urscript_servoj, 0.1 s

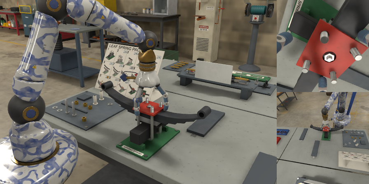R joints 18 16 -16 105 4 60 -36, 419 -223 1019, -1 -1 -100, 100 0 -1, 120, tips 0 -64 147, 61 35 146, -60 34 147. Torso joints 528. Base. Camera -306 -750 1441, 73 57 -38, 61 -79 -2
servoj([0.3177, 0.2827, -0.2761, 1.8283, 0.0772, 1.0448, -0.6220])
rq_move(40)
set_thumb([0.000, -0.064, 0.147])
set_index([0.061, 0.035, 0.146])
set_middle([-0.060, 0.034, 0.147])
set_torso([0.528])
set_base([0.000, 0.000, 0.0000])

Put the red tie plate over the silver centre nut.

servoj([0.3149, 0.2550, -0.2782, 1.7818, 0.0670, 1.1173, -0.6149])
rq_move(43)
set_index([0.060, 0.034, 0.147])
set_middle([-0.059, 0.034, 0.147])
